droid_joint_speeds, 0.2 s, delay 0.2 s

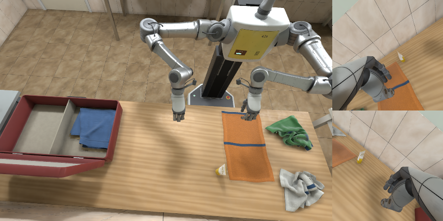R joints 29 94 -32 129 63 -56 52, 561 -414 272, 0 1 -100, 100 8 0, 25, tips 15 30 135, 25 72 136, 7 72 136, -11 72 132. L joints 91 31 -82 127 56 -99 119, 531 -54 273, 0 0 -100, -100 -8 0, 26, tips 15 -30 134, 25 -72 135, 6 -72 135, -11 -72 131. Torso joints 744. Base. Camera 971 -472 1117, -45 -2 -89, -6 100 1

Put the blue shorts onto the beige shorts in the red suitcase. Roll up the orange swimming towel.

[0.00, 0.00, 0.00, 0.00, 0.00, 0.00, 0.00, 0.76, 0.000, 0.000, 0.000, 0.000, 0.000, 0.000, 0.000, 0.000, 0.000, 0.000, 0.000, 0.000, 0.00, 0.00, 0.00, 0.01, 0.00, 0.00, 0.00, 0.75, 0.000, 0.000, 0.000, 0.000, 0.000, 0.000, 0.000, 0.000, 0.000, 0.000, 0.000, 0.000, 0.000, -0.004, 0.123, 0.01]
